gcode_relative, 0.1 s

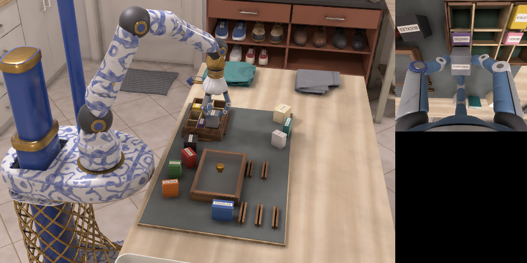R 402 274 118, -2 -2 -100, 49 87 -2, 42, tips 0 -31 146, 26 14 147, -24 13 146. Base. Camera 640 -1230 1038, -16 82 -55, 98 20 0

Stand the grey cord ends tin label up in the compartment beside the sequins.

G91 G1 X0.2 Y0.0 Z-8.6 A0.0 B0.0 C0.0 S27.6
